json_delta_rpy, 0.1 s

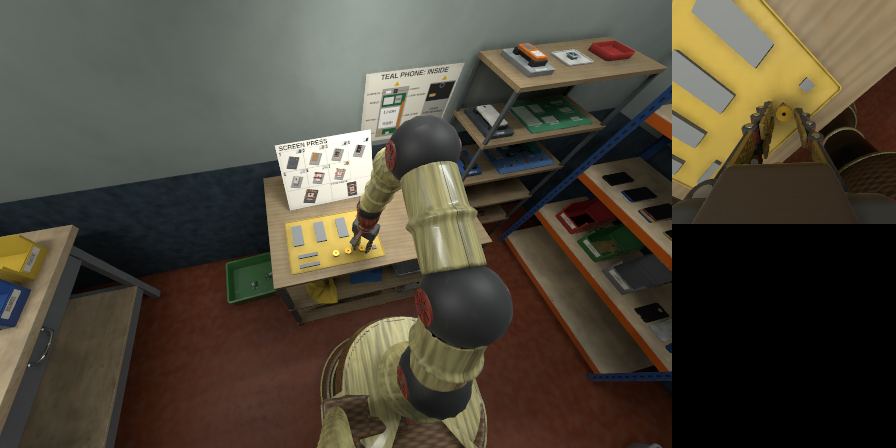R 507 22 39, 0 0 -100, -63 -78 0, 34. Base. Camera 47 184 966, 53 -6 -84, -11 -99 0

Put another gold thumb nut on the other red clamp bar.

{"arm": {"position": {"x": 0.5, "y": -1.1, "z": -0.5}}}
